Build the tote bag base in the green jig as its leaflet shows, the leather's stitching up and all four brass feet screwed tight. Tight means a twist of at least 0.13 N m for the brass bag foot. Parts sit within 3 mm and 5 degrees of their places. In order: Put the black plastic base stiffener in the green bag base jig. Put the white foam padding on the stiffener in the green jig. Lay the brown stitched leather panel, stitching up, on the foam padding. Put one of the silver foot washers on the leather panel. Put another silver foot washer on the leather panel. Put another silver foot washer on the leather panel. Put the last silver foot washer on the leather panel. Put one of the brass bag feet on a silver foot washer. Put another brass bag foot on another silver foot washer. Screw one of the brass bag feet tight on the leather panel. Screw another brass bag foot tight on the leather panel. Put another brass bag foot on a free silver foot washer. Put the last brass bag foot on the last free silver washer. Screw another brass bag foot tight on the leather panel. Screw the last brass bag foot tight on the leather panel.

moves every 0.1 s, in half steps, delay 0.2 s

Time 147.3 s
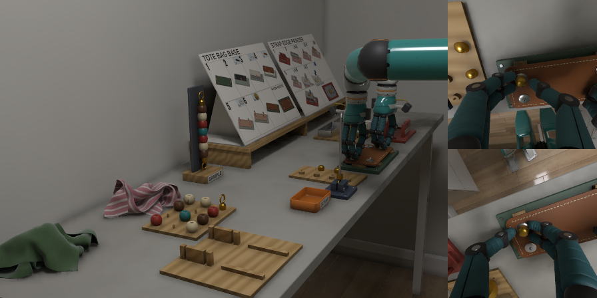C515 R619609652500600500444500417021t500480645i512518647m488518646e670552706 L590609626500600501547499588021t500520645i512481646m488482646e584536552

R500502500498378501500 L498500501500378500500e500492500
R500500500499380503500t500503500i500497500m500497500 L497500499500380500500t500497500i500503500m500503500
R497498499499380503500t500505500i500495500m500495500 L499500498498380501500t500495500i500505500m500504500
R497500499500380500500i500495500 L499500498497380499500t500495500m500504500
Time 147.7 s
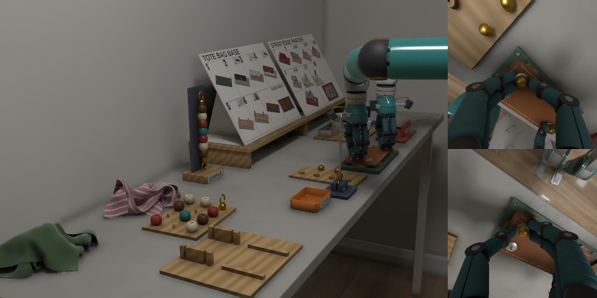C515 R619609652500600500530500404020t500481645i512518647m488519646e670550706 L590609626500600500460500592020t500519645i512482646m488482646e584535552

R499502498500380500500t500505500i500495500m500495500 L499500498499380498500t500495500i500505500m500504500
R499500498499378503500t500502499i500498499m500499499e496484500 L499500498500378500500t500501500i500504500m500504500
R499500498499378503500t500511495i500491496m500492497 L499502498498380501500t500494497i500504498m500503498
R502502499501390502500t500520490i500484493m500485494 L500502500498390501500t500485493i500509496m500509496
